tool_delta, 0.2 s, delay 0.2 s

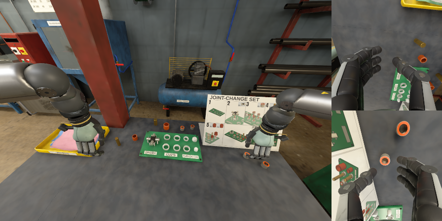R 432 504 325, 0 100 0, -11 0 -99, 41, tips 0 -30 145, 23 29 147, 0 29 146, -23 29 146. L -283 405 277, 0 100 0, 9 0 100, 23, tips 0 21 145, 23 -19 146, 0 -19 146, -23 -19 146. Base. Head 6 37. Camera 560, 0 61 79, 100 0 0

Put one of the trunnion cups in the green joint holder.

R504498504500500499501t500500500i500500500m500500500r500501500 L500500500500500500501t500500500i500501500m500500500r500500500 B500500500
